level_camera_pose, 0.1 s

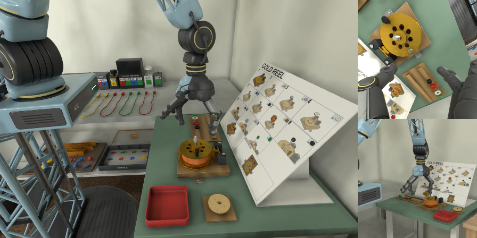R 47 325 559, 1 100 0, -80 1 59, 101, tips 0 -63 176, 30 124 157, 0 61 178, -30 123 159. Camera 420, -2 47 88, 100 4 0
R512581390501600500420501559101t500500500i500500500m500500500r500500500

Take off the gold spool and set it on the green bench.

R511579384501600500425501566106t500497500m500501500r500501499
